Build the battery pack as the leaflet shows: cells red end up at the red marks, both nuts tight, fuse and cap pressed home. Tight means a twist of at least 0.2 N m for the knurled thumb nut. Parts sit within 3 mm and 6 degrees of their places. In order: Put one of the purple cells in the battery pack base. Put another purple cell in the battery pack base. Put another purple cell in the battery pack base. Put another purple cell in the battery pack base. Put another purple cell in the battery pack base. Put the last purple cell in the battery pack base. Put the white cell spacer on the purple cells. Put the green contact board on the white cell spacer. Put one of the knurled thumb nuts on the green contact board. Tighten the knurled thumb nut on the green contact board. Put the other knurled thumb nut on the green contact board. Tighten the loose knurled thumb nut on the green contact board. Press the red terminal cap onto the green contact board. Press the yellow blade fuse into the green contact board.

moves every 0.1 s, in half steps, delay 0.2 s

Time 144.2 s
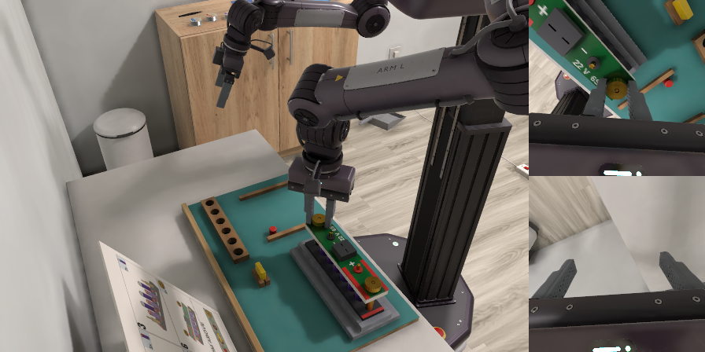C538 R463643525463593496511500401110e565604559 L518653412500600500416500554026e566551365

L502498502500602500500
L502498502500600500500
L502498502500602500500
L502498502500602500500
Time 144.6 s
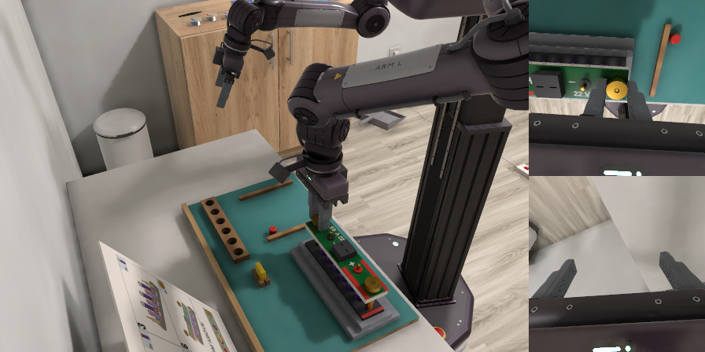C538 R463643525463593496511500401110e565605559 L518653412500600500479500598026e565549365

L502498502500602500500
L502498502500602500500
L502498502500602500500
L502498502500602500500
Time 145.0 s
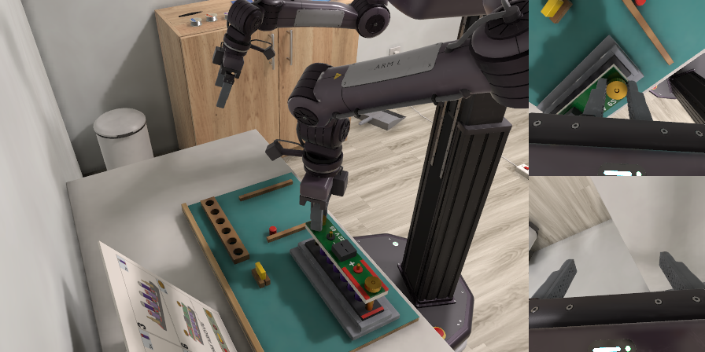C538 R463643525463593496511500401110e565605559 L518653412500600500554500584026e565549365

L502498502500602500500
L502498502500602500500
L502498502500600500500e490492501
L502498502500594500500
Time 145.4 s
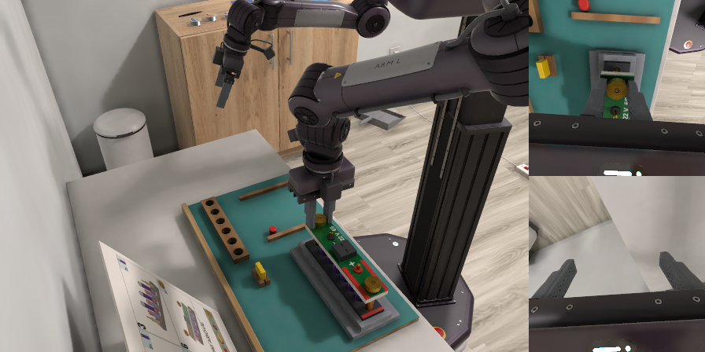C538 R463643525463593496511500401110e565605559 L518653412500600500598500521026e564548365

L502498502500558500500
L502498502500520500500
hold
hold
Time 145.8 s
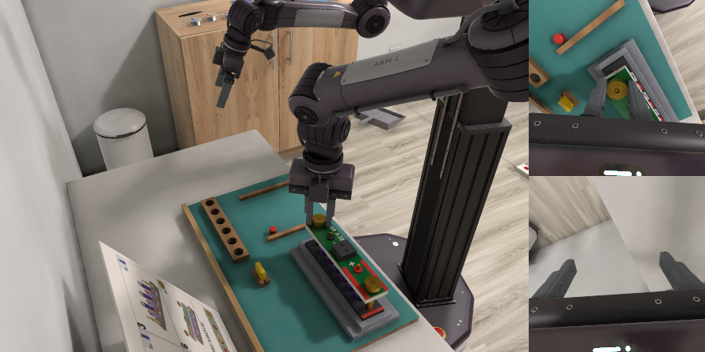C538 R463643525463593496511500401110e565605559 L519653412500600500597500476026e563547365

L502498502500500500510
L502498502500500500507
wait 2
L502498502500492500500
L502500502500456500500
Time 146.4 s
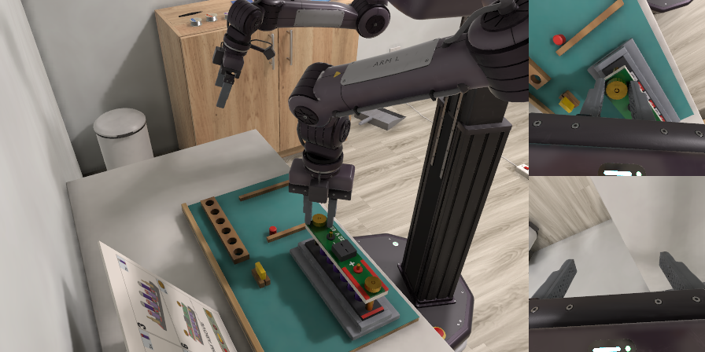C538 R463643525463593496511500401110e565605559 L519653412500600500597500475034e563547365

L502500502500418500500
L500498502500402500500
L500498502500398500500
L502498502500398500500
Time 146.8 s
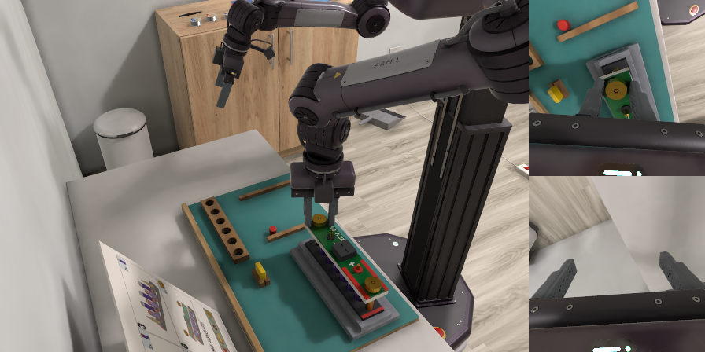C538 R463643525463593496511500401110e565605559 L519653412500600500598500518033e564548365

L502498502498398500500
L502498502498398500500
L500498502500398500500
L502498500500400500500e498500500
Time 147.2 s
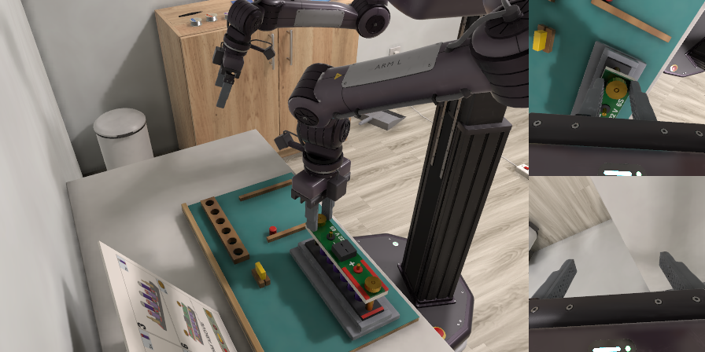C538 R463643525463593496511500401110e565605559 L519653412500600500556500583033e565549365

L502500500500400500500
L500498502500398502500
L502498502498398500500
L502498502500398500500
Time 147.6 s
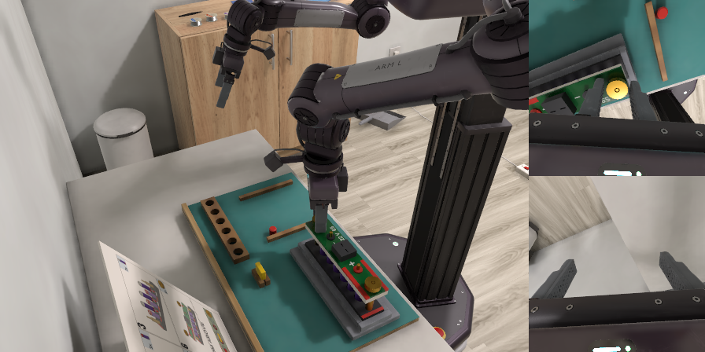C538 R463643525463593496511500401110e565605559 L518653412500600500482500598033e566550365

L502498502500398500500
L502498502500400500500
L502500504500400500500
L502500502500398500500
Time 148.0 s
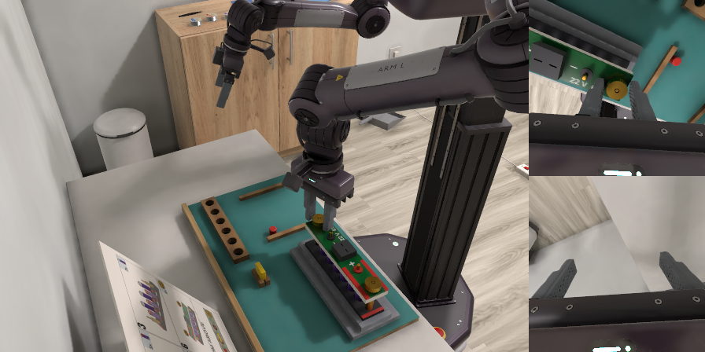C538 R463643525463593496511500401110e565605559 L519653412500600500418500557033e567551365

L502498502500398500500e496502502
L502498502500398500500
L500498502500398500500
L502498502500398500500
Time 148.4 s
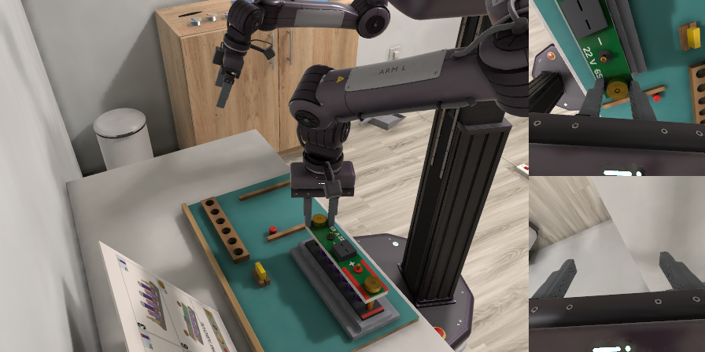C538 R463643525463593496511500401110e565605559 L519653412500600500402500482033e567551365

L502498502500398500500
L502498502500400500500
L502500502500400500500
L500498502500398500500
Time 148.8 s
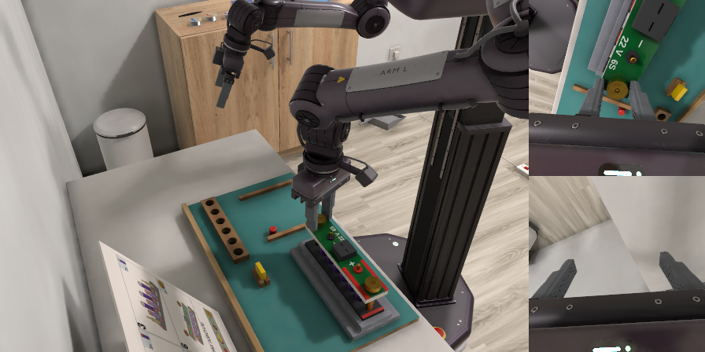C538 R463643525463593496511500401110e565605559 L519653412500600500444500417033e568553366

L502498502500398498500e496504502
L502498502500400500500
L502498502500406500500
L502500502500442500500
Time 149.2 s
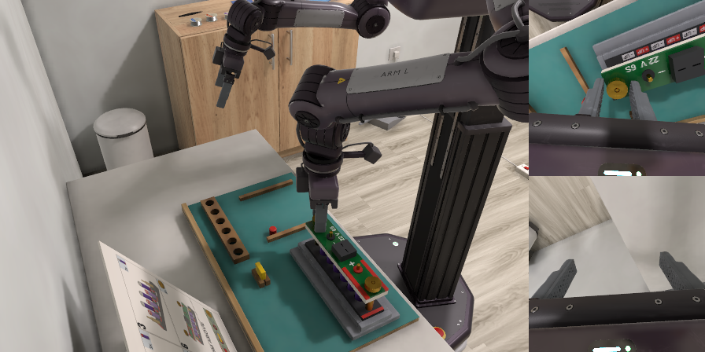C538 R463643525463593496511500401110e565605559 L519653412500600500518500402033e569554366

L500498502500480500500
L502498502
L502498502500500500467
hold
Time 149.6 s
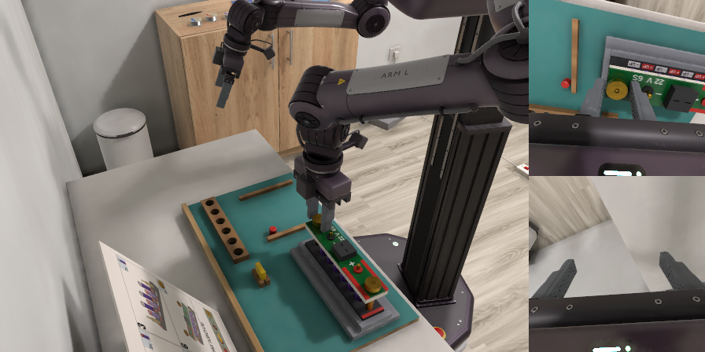C538 R463643525463593496511500401110e565605559 L518653412500600500552500415033e569554366

hold
hold
hold
hold
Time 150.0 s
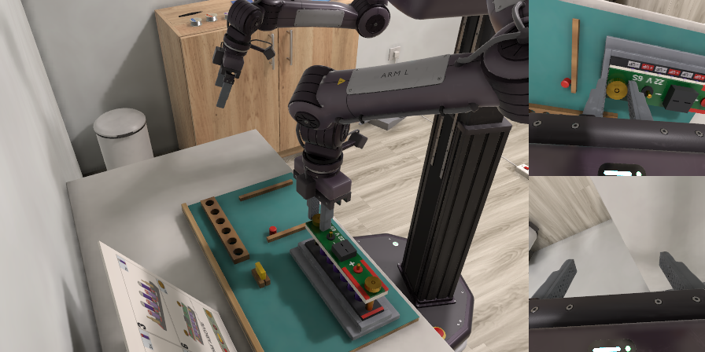C538 R463643525463593496511500401110e565605559 L519653412500600500552500415026e569554366

L502498502500508500500
L502498502500546500500
L502498502500584500500
L502498502500600500500
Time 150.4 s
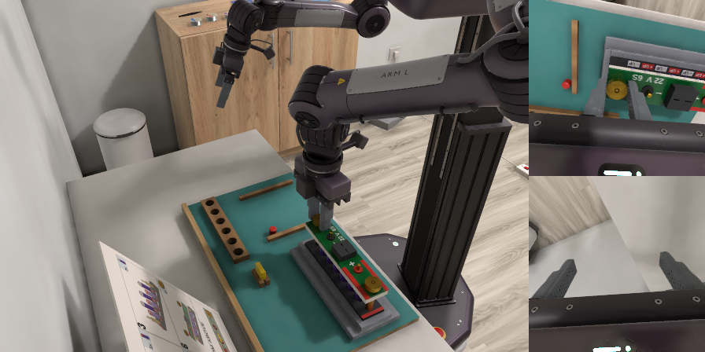C538 R463643525463593496511500401110e565605559 L519653412500600500538500408026e569554366

L502498502500602500500
L502498502500602500500e490492499
L502498502500604500500
L500498502500602500500
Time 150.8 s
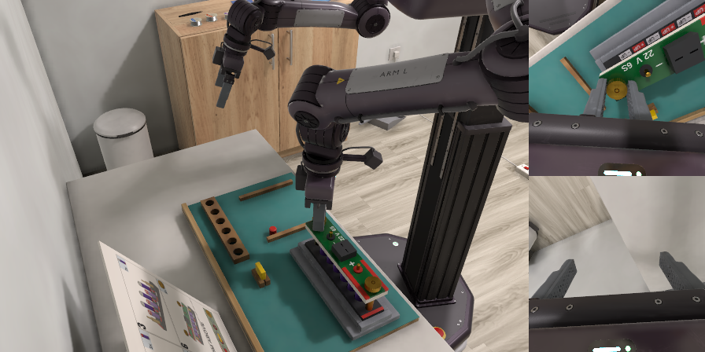C538 R463643525463593496511500401110e565605559 L519653412500600500462500407026e568553366

L502498502500602500500
L502498502500604500500
L502498502500604500500
L502498502500602500500
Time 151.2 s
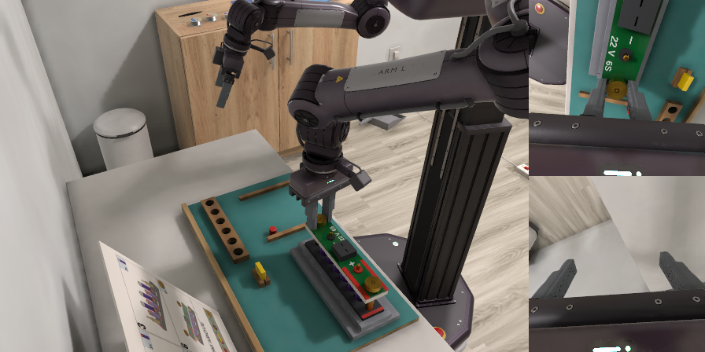C538 R463643525463593496511500401110e565605559 L519653412500600500407500463026e567552366

L502498502500602500500
L502498502500604500500
L502498502500604500500e492492501
L502498502500602500500
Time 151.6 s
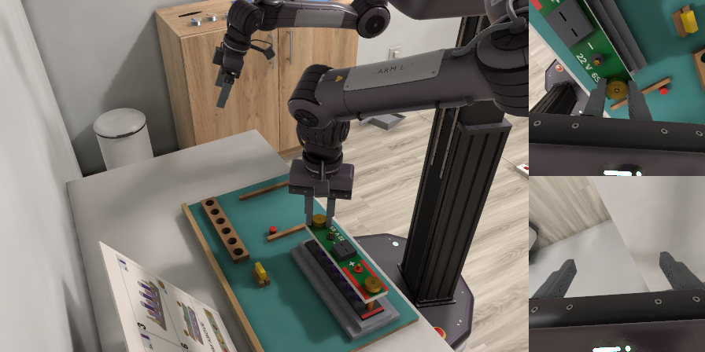C538 R463643525463593496511500401110e565605559 L518653412500600500408500540026e567551365

L502498502500602500500
L502498502500604500500
L502498502500604500500
L502498502500604500500
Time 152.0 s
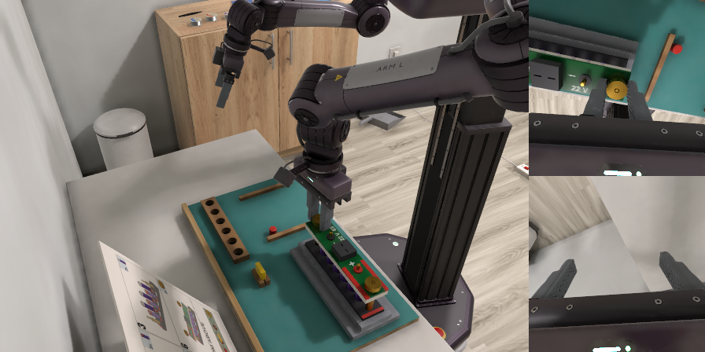C538 R463643525463593496511500401110e565604559 L518653412500600500464500593026e566550365

L502500502500604500500
L502500502500604500500
L502498502500596500500e488492501
L502498502500560500500
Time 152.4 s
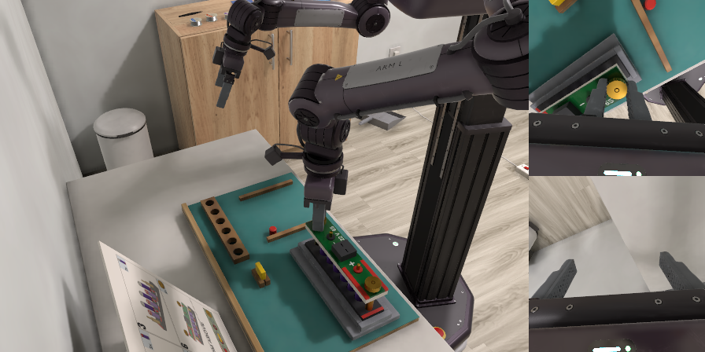C538 R463643525463593496511500401110e565604559 L519653412500600500541500591025e565549365

hold
hold
hold
L502498502500502500512
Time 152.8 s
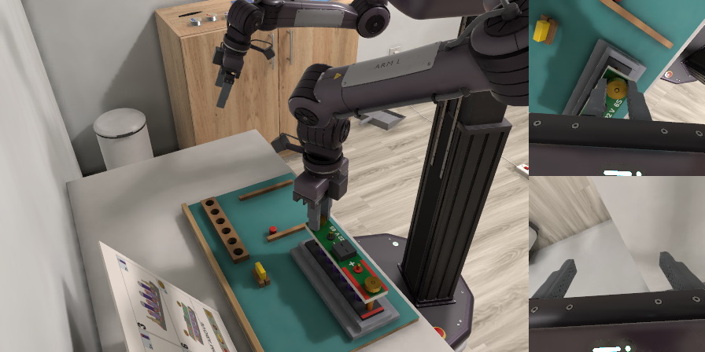C538 R463643525463593496511500401110e565605559 L519653412500600500563500577025e564548365

hold
hold
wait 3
L500488502
L500468502498502500500
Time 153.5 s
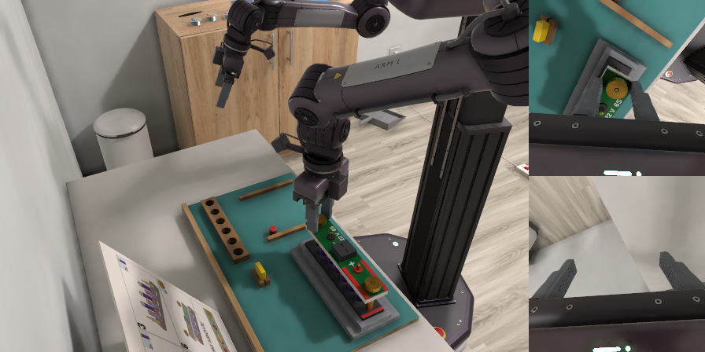C538 R463643525463593496511500401110e565605559 L519653412500600500564500577037e564548365

L493462511500508500500
L475474522500516500500
L454498535500522500489
L435524547500528500500
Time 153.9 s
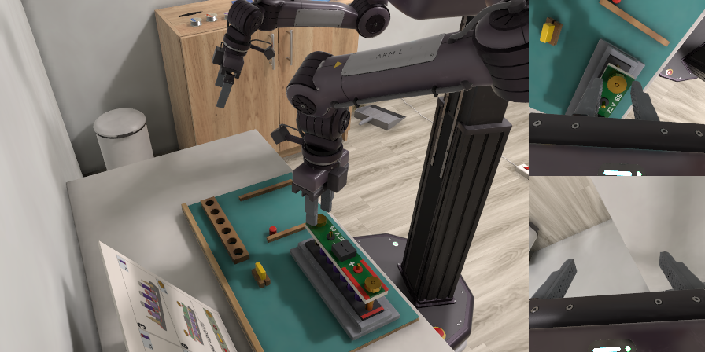C538 R463643525463593496511500401110e565605559 L517648413500600500567500574037e563547365

L429544553500532500500
L430554555498532500500
L445558544498530502500
L470560526500526502500
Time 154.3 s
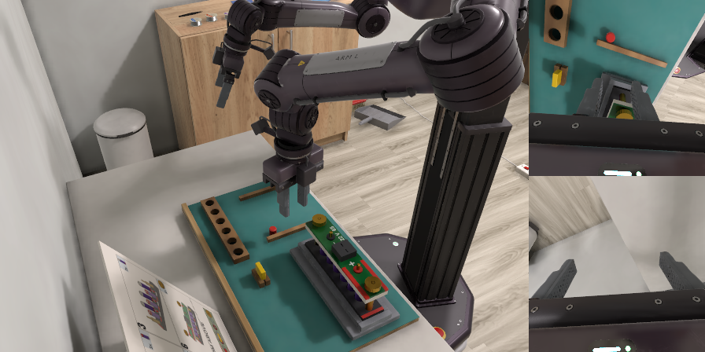C538 R463643525463593496511500401110e565605559 L503654423501600500582499557026e546556375

L489550511500518502500
L498530502
L502514500
hold
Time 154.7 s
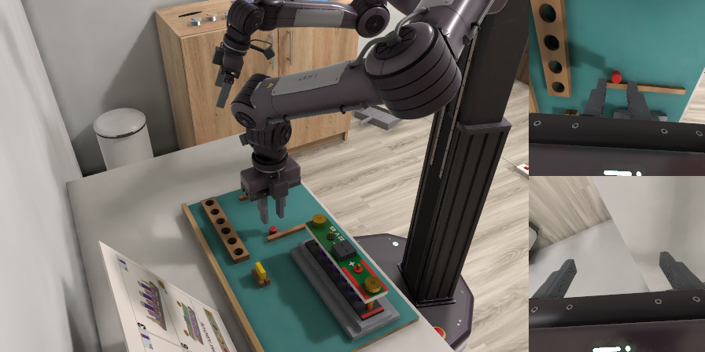C538 R463643525463593496511500401110e565605559 L496666428500600500590500543026e541561381

hold
hold
L502510502
L500522502
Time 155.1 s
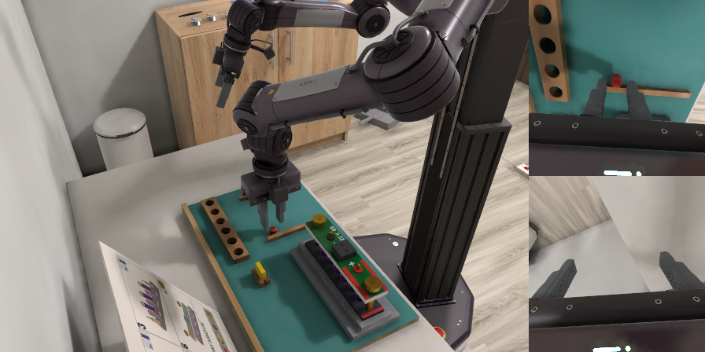C538 R463643525463593496511500401110e565605559 L496668428500600500590500543026e541562381

L500526500
L502524500
L502516500
L502508502
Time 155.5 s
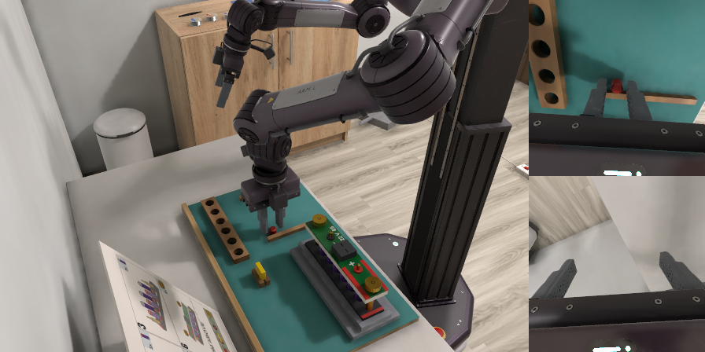C538 R463643525463593496511500401110e565605559 L496673428500600500590500543026e540564383

L502502502
hold
L502498502500500500474
hold
hold
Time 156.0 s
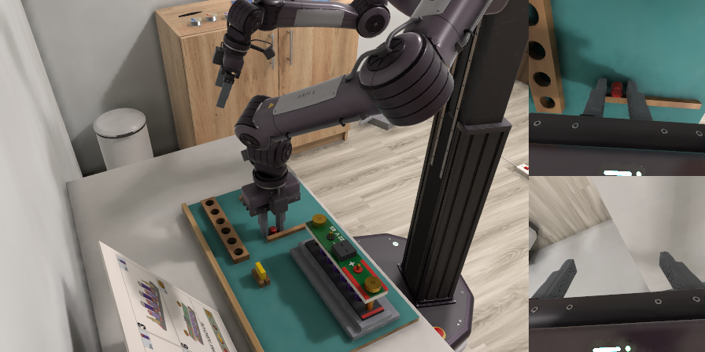C538 R463643525463593496511500401110e565605559 L496675428500600500590500543026e540565383

hold
hold
hold
L502496500
L502480500
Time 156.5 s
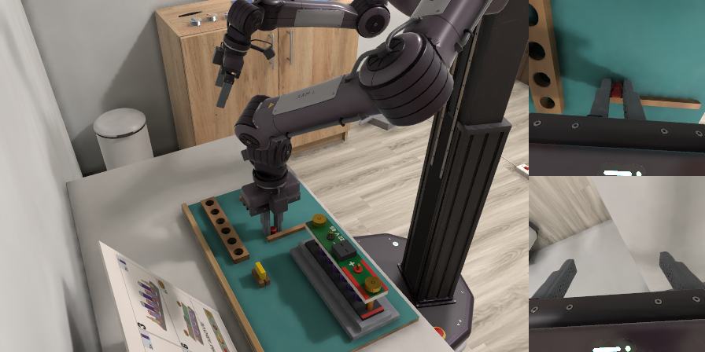C538 R463643525463593496511500401110e565605559 L496675428500600500590500543015e540565383

L502460500
L506440496500498500500
L513424487500496500500
L526418470500496500500
